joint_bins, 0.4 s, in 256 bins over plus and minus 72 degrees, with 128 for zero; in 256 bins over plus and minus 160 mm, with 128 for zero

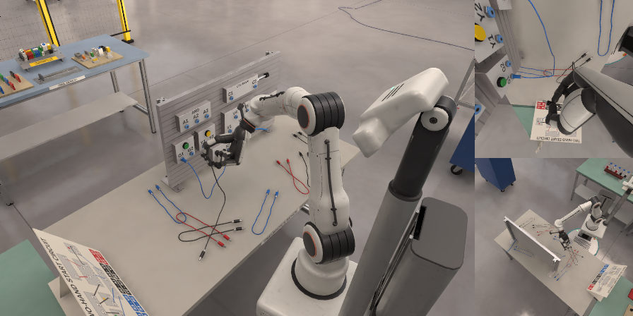R joints 40 18 104 -107 -88 -78, 601 -148 281, 64 76 -15, -25 2 -97, 0, tips 26 52 155, 26 79 157, 10 64 89, -14 61 80, -31 59 73. Torso joints 531. Base. Camera -31 654 1093, 40 -67 -63, -85 -52 1

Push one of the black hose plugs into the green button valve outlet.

135 153 121 144 134 104 0 128 128 128 128 128 128 128 128 128 128 128 128 128 128 128 128 128 128 128
